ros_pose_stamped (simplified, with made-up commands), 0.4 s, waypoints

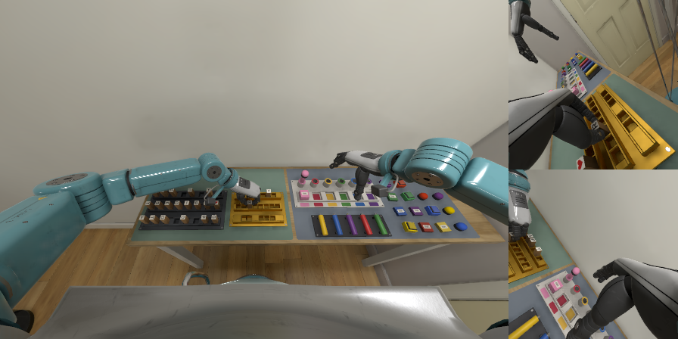R 399 -272 202, 0 -1 -100, 96 30 0, 96, tips 15 -12 123, 21 106 124, 4 106 125. L 398 18 52, 0 0 -100, -1 100 0, 3, tips 15 -35 124, 16 -61 125, 6 -44 63. Base. Head 0 53. Camera 115 0 625, 61 0 -80, 0 -100 0
right_pose: {position: {x: 0.3987, y: -0.2719, z: 0.2017}, orientation: {x: 0.594, y: 0.805, z: -0.001, w: 0.003}}
right_gripper: {position: 0.0960}
right_thumb: {thumb_x: 0.0150, thumb_y: -0.0120, thumb_z: 0.1231}
right_index: {index_x: 0.0212, index_y: 0.1056, index_z: 0.1243}
right_middle: {middle_x: 0.0040, middle_y: 0.1063, middle_z: 0.1253}
left_pose: {position: {x: 0.3978, y: 0.0180, z: 0.0519}, orientation: {x: 0.005, y: -1.000, z: 0.001, w: 0.000}}
left_gripper: {position: 0.0026}
left_thumb: {thumb_x: 0.0153, thumb_y: -0.0348, thumb_z: 0.1242}
left_index: {index_x: 0.0159, index_y: -0.0606, index_z: 0.1250}
left_middle: {middle_x: 0.0064, middle_y: -0.0440, middle_z: 0.0633}
base: {forward: 0.0000, left: 0.0000, turn_left: 0.000}
head: {pan: 0.001, tilt: 0.920}

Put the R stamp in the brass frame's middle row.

left_pose: {position: {x: 0.3985, y: 0.0179, z: 0.0578}, orientation: {x: 0.005, y: -1.000, z: 0.001, w: 0.000}}
left_gripper: {position: 0.0063}
left_thumb: {thumb_x: 0.0152, thumb_y: -0.0315, thumb_z: 0.1245}
left_index: {index_x: 0.0165, index_y: -0.0630, index_z: 0.1250}
left_middle: {middle_x: 0.0063, middle_y: -0.0440, middle_z: 0.0639}
